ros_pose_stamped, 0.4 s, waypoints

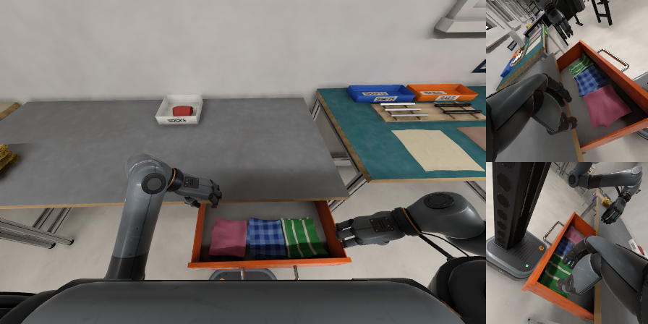R 235 -328 857, 0 0 -100, 0 100 0, 32, tips 17 22 123, 26 71 125, 6 71 124, -15 71 121. L 345 124 881, 1 -1 -100, -11 99 -1, 32, tips 17 -22 123, 26 -71 125, 6 -71 124, -15 -71 121. Base. Head 0 52. Camera 126 -1 1387, 62 0 -79, 0 -100 0
right_pose: {position: {x: 0.2345, y: -0.3283, z: 0.8573}, orientation: {x: 0.000, y: -1.000, z: -0.001, w: 0.000}}
right_gripper: {position: 0.0325}
right_thumb: {thumb_x: 0.0167, thumb_y: 0.0222, thumb_z: 0.1234}
right_index: {index_x: 0.0257, index_y: 0.0712, index_z: 0.1248}
right_middle: {middle_x: 0.0056, middle_y: 0.0712, middle_z: 0.1245}
right_ring: {ring_x: -0.0147, ring_y: 0.0710, ring_z: 0.1212}
left_pose: {position: {x: 0.3454, y: 0.1235, z: 0.8809}, orientation: {x: -0.057, y: 0.998, z: -0.006, w: 0.006}}
left_gripper: {position: 0.0323}
left_thumb: {thumb_x: 0.0166, thumb_y: -0.0224, thumb_z: 0.1233}
left_index: {index_x: 0.0257, index_y: -0.0710, index_z: 0.1248}
left_middle: {middle_x: 0.0056, middle_y: -0.0714, middle_z: 0.1243}
left_ring: {ring_x: -0.0147, ring_y: -0.0707, ring_z: 0.1214}
base: {forward: 0.0000, left: 0.0000, turn_left: 0.000}
head: {pan: -0.002, tilt: 0.908}

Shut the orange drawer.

right_pose: {position: {x: 0.2334, y: -0.3418, z: 0.8578}, orientation: {x: 0.000, y: -1.000, z: 0.000, w: 0.001}}
right_thumb: {thumb_x: 0.0166, thumb_y: 0.0221, thumb_z: 0.1238}
right_index: {index_x: 0.0256, index_y: 0.0716, index_z: 0.1247}
right_middle: {middle_x: 0.0056, middle_y: 0.0711, middle_z: 0.1242}
right_ring: {ring_x: -0.0150, ring_y: 0.0712, ring_z: 0.1213}
left_pose: {position: {x: 0.3473, y: 0.1420, z: 0.8809}, orientation: {x: -0.065, y: 0.998, z: -0.002, w: 0.007}}
left_thumb: {thumb_x: 0.0166, thumb_y: -0.0216, thumb_z: 0.1231}
left_index: {index_x: 0.0262, index_y: -0.0709, index_z: 0.1248}
left_ring: {ring_x: -0.0149, ring_y: -0.0707, ring_z: 0.1214}
head: {pan: 0.000, tilt: 0.908}
